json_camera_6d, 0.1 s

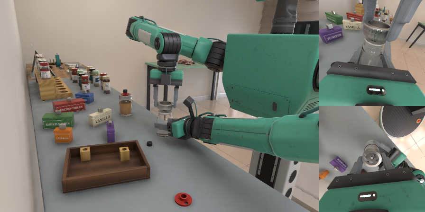R 22 -9 774, -4 95 31, 99 7 -9, 57. L 18 64 799, -67 -4 74, 73 -19 65, 58. Base. Camera 355, 3 -95 -31
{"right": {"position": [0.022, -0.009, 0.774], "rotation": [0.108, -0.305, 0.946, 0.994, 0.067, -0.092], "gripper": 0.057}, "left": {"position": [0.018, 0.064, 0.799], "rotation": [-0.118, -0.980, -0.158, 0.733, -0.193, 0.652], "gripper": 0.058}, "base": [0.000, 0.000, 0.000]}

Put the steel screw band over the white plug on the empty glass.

{"right": {"position": [0.021, -0.002, 0.776], "rotation": [0.110, -0.301, 0.947, 0.993, 0.068, -0.094], "gripper": 0.051}, "left": {"position": [0.018, 0.064, 0.799], "rotation": [-0.117, -0.981, -0.155, 0.733, -0.190, 0.653], "gripper": 0.052}, "base": [0.000, 0.000, 0.001]}
